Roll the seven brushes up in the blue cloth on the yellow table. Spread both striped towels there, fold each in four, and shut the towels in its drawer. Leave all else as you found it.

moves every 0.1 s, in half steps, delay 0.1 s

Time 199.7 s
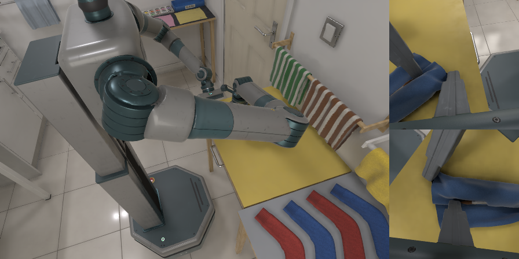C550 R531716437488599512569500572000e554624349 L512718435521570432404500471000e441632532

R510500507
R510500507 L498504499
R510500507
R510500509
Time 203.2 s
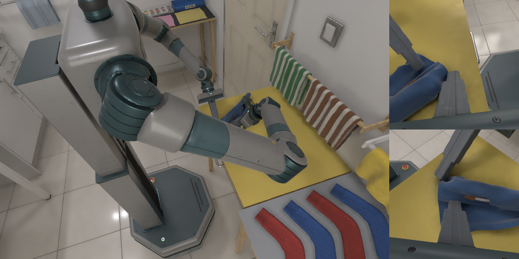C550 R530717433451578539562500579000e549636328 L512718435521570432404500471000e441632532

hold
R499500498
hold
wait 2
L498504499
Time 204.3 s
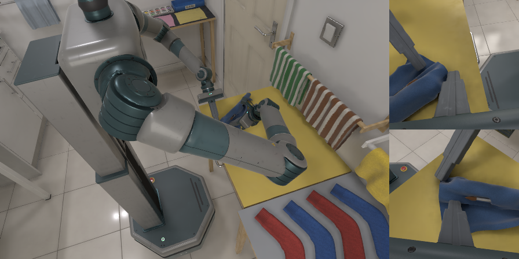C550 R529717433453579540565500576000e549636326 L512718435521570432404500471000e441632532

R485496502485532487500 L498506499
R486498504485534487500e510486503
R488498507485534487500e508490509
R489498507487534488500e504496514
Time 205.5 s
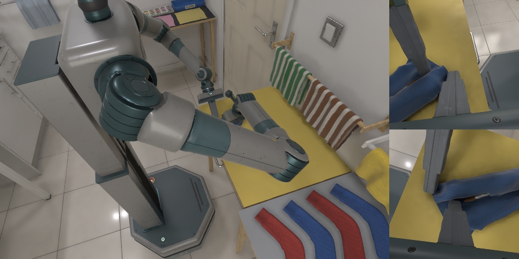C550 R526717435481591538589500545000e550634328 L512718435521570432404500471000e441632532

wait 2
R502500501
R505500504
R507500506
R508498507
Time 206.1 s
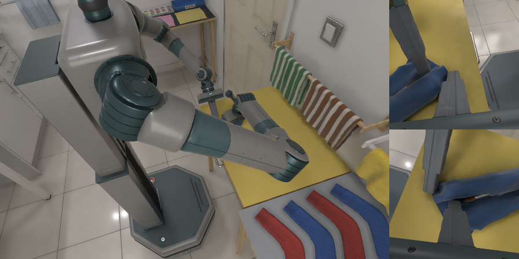C550 R526717435481591538589500545000e550634329 L512718435521570432404500471000e441632532

R508498507
R508498507
R507498506
R507498506
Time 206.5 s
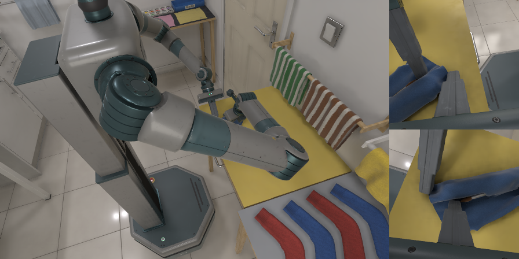C550 R528717437481591538589500545000e551634330 L512718435521570432404500471000e441632532

R507500504
R509500505
R509500505
R508498507
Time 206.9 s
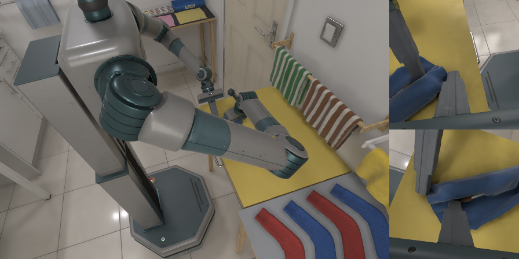C550 R529717438481591538589500545000e551634331 L512718435521570432404500471000e441632532

R507498506
R507498506 L496504499
hold
L497506497
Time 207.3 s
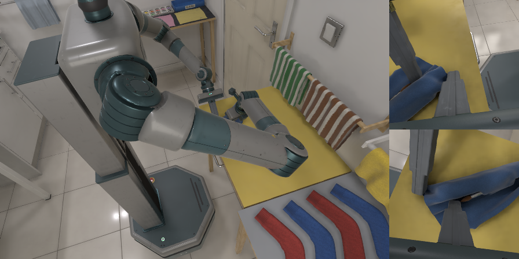C550 R530717439481591538589500545000e551634332 L512718435521570432404500471000e441632532

hold
hold
hold
hold
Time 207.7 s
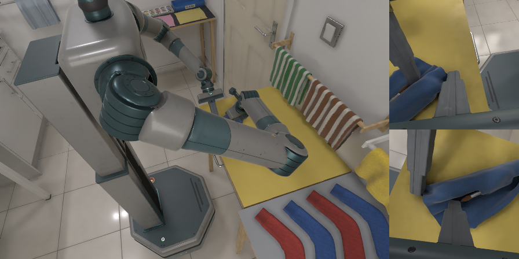C550 R530717439481591538589500545000e551634332 L512718435521570432404500471000e441632532

hold
R501498498
R505498497
R507498498
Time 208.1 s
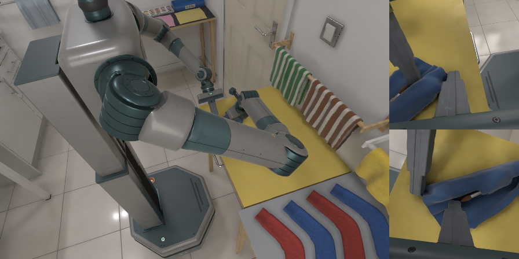C550 R530717439481591538589500545000e551634332 L512718435521570432404500471000e441632532

R511498499
R511498499
R511498499
R511498499
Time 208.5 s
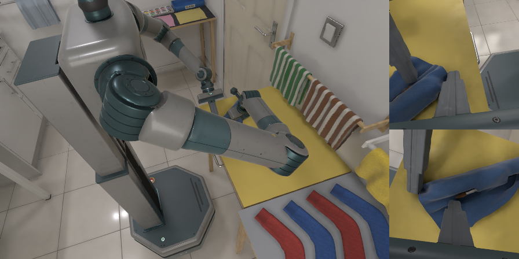C550 R532717440481591538589500545000e551633332 L512718435521570432404500471000e441632532

R509498498
R511498499
R511498499
R511498499
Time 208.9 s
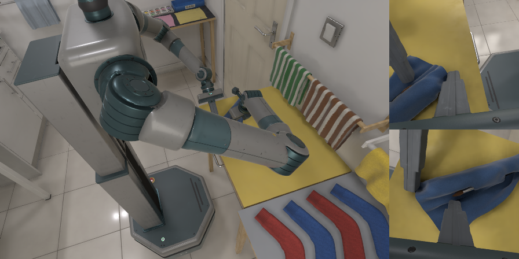C550 R534717440481591538589500545000e551633332 L512718435521570432404500471000e441632532

R511498499
R509498498
R509498498
R509500498
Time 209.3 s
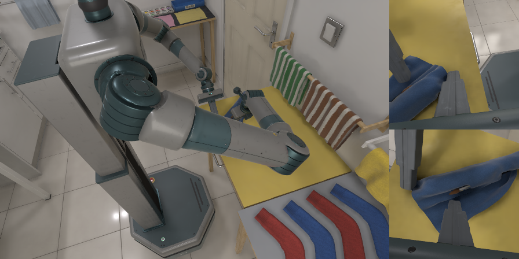C550 R536717440481591538589500545000e552632333 L512718435521570432404500471000e441632532

R511500497
R509500498
R507498498
hold
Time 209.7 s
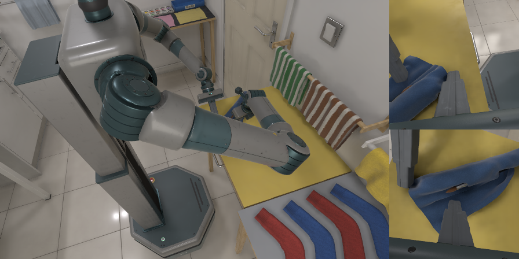C550 R537717440481591538589500545000e552632333 L512718435521570432404500471000e441632532

hold
hold
R504488495500496500500 L502480509502502501500
R510478495500490500500 L508458521506504500500
R521470500500484500500 L521442535515514498500
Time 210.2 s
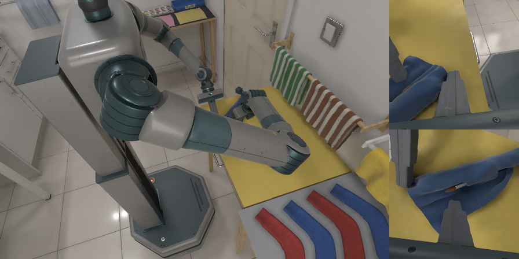C550 R538717440481591538589500545000e552632333 L512718435521570432404500471000e441632532

R531470507500478500514 L531442549524524497506
R542474521500474500507 L541452558530530497500
R549480531500472500507 L547464564535534496510
R552486541500470500500 L551472567537536496500
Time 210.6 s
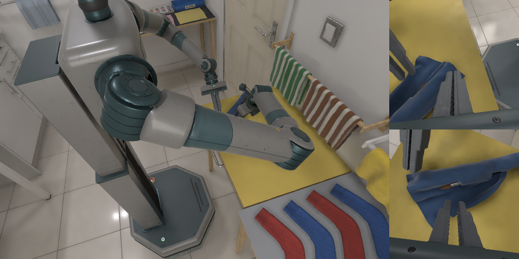C550 R542713441478591536584500554004e554628335 L516709442516577438402504481002e445626535

R555488548500468500513 L553480568539536497508
R556492550500466500500 L553484568539536497500
R555494552500466500511 L554488571539536497509e577466488
R555496552501468498500 L556488569539536495500e575468485
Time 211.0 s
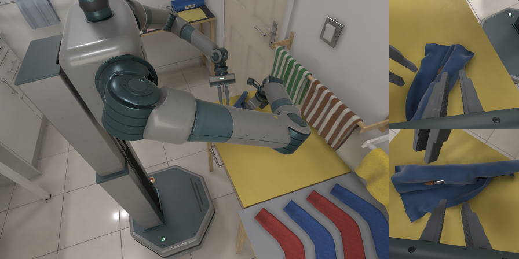C550 R550711448471591531574500567030e554625347 L524706453506587452400508501020e456620535

R552496549501468498500 L556490571539536495509e574466485
R549494546501470498500 L556490569539536495500
R544492540501474498500 L554490571539536495500
R538492534501478498500 L554490569537536494500
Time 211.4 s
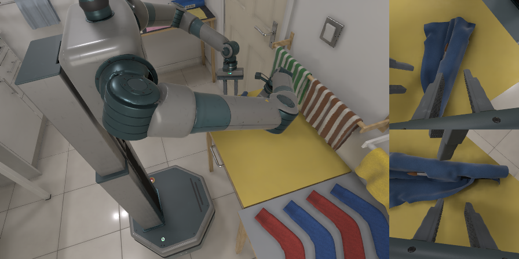C550 R559711456466591525561500579041e550623364 L533705464501595469403508522038e466615533

R530492526501482498500 L554488571537534494500
R518494516501488498500 L554484569537534496500
L551482566537532496505
L538486547528524498500
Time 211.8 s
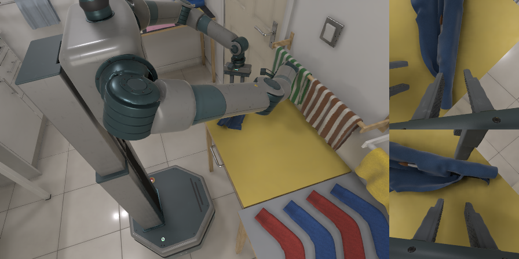C550 R565710462463590522552500586041e543620380 L541704476499599488409504541038e475611530

hold
L507494511509506498497
hold
hold
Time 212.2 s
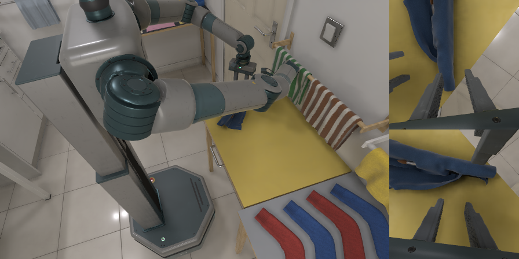C550 R565710462464591522551500586041e542620382 L546702482499600500414499551040e480609528

hold
R497496495
hold
hold
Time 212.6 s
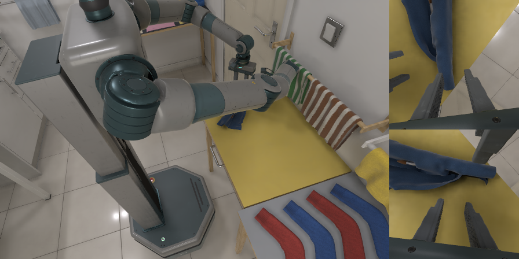C550 R565710462464591522551500586041e542620382 L546702482500600501414499551040e480609528

hold
L499498498
R495494494
hold
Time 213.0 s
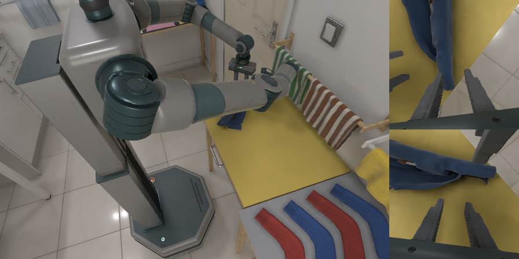C550 R565710462464591522551500586041e543620382 L546702482500600501414499551040e480609528

hold
R495496494
hold
hold
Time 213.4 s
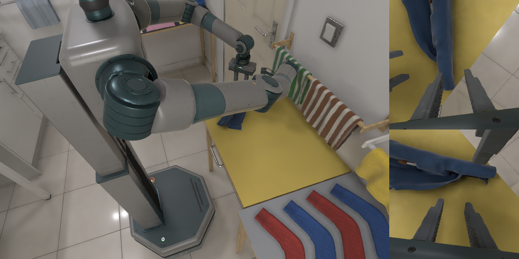C550 R565710462464591522551500586041e543620381 L546702482500600501414499551040e480609528

hold
hold
hold
R484494489501500498503 L504502501
R473492479504500495500 L507506504
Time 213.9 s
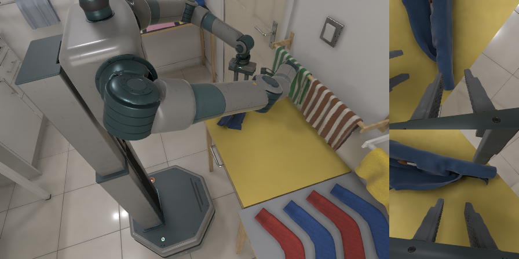C550 R565710462464591522551500586041e543620381 L546702482500600501414499551040e480609528

R463490464505500491495e549506400 L515512507
R459488448505502489494 L520516510
R458486431508502488500 L525518514
R460484417508502486500 L530520517498500499500
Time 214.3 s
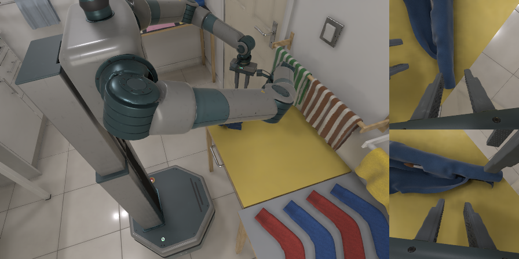C550 R561709458468592523551496586038e550621368 L548704483500600501414499551040e481610528

R466484404509502484500 L532522518
R472482393510502482497 L532526518
R476484384510502482507 L524528516
R481484377510502480500e518484351 L519532512
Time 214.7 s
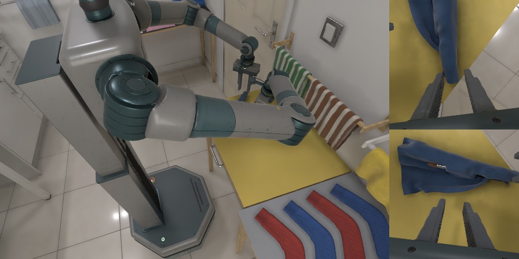C550 R556707444477593527552488585035e557620345 L553708486499600500414500551040e483611525

R484482372510502480500 L512530508
R486482366511502478497 L507528504
R489482365513502479507 L503520503
R490484361513502479507 L500510500501500498460
